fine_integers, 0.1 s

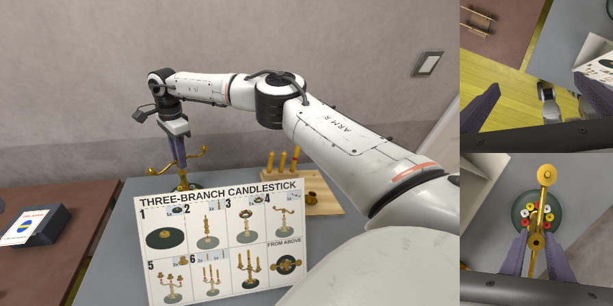R 627 -223 194, 0 0 -100, 100 1 0, 29. L 470 170 384, 0 0 -100, 0 -100 0, 128. Base. Head -38 37. Camera 139 -53 598, 63 -49 -60, -61 -79 0
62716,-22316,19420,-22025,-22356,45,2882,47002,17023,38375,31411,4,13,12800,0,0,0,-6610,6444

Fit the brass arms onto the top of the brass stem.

62694,-22174,19420,-22056,-22383,21,27,47002,17010,38373,31413,1,14,12800,10,-8,0,-6584,6441
